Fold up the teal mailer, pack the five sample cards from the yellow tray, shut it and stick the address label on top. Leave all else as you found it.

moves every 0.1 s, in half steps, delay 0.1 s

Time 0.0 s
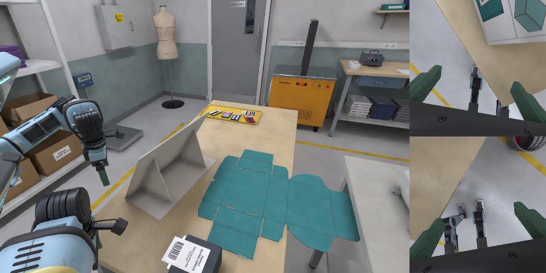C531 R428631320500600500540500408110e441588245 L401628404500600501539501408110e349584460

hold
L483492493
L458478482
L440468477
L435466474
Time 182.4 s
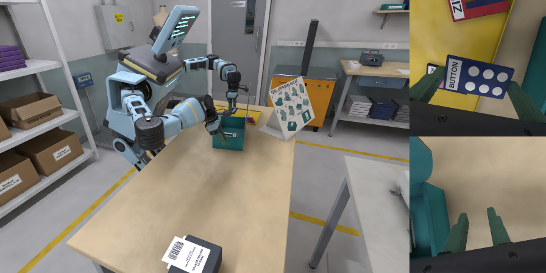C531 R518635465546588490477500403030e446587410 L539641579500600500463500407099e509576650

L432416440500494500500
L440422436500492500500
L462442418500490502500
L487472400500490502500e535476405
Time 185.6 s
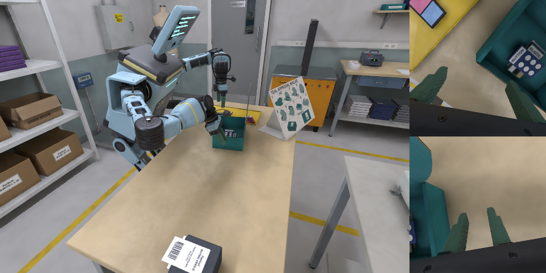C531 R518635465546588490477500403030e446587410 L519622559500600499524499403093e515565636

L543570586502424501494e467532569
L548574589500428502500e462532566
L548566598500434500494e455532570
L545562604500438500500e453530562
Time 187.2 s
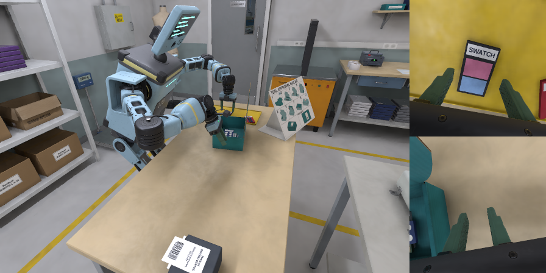C531 R518635465545588490477500403030e446587410 L534654599500600500592500460073e499580665

L500524500
L500512500
L500508500
hold
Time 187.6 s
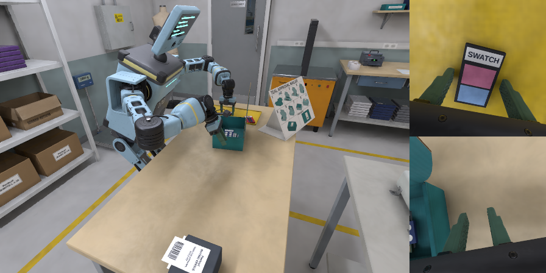C531 R518635465545588490477500403030e446587410 L534660599500600500591500460073e499582664

hold
L500500500500500500473
hold
hold
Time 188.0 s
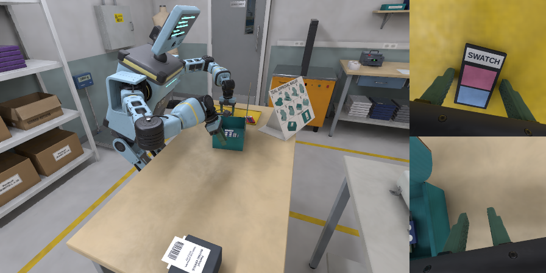C531 R518635465545588490477500403030e446587410 L534661599500600500592500460064e499582664

hold
hold
hold
L495452487500510500500
L488406468500522498500e506460492
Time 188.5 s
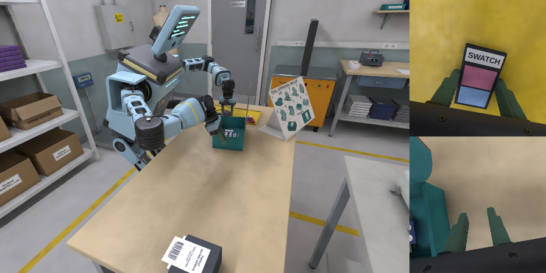C531 R518635465545588490477500403030e446587410 L534660599499600500591501459055e499582664

L477398446500538498500e518454479
L469410427500552500500e532458460
L468418417500558502500
L469420413500558500500
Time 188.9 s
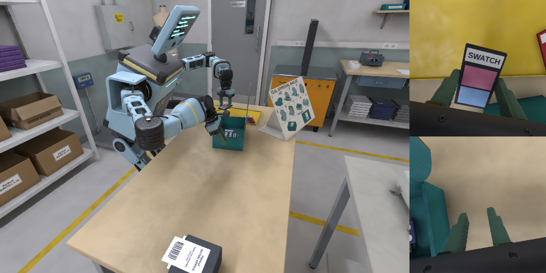C531 R518635465545588490477500403030e446587410 L529638585501600500574499433055e503574660

L468426409500556500500
L472430406500556500500
L477440401500556500500e538464409
L484458395500556500500e536470399
